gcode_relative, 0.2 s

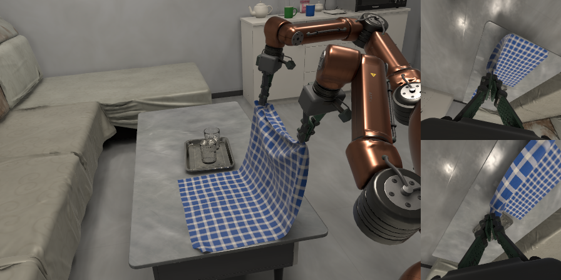R 569 -586 330, 16 -13 -98, 63 78 0, 2. L 555 -228 341, 6 -46 -88, 99 14 -1, 2. Camera 939 637 786, -12 -89 -43, -98 16 -7

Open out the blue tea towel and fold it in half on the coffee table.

T1 G91 G1 X37.2 Y2.9 Z31.4 A-3.3 B-4.3 C1.8 S0.1
T2 G91 G1 X39.1 Y2.8 Z37.1 A-5.2 B-0.5 C4.2 S0.2
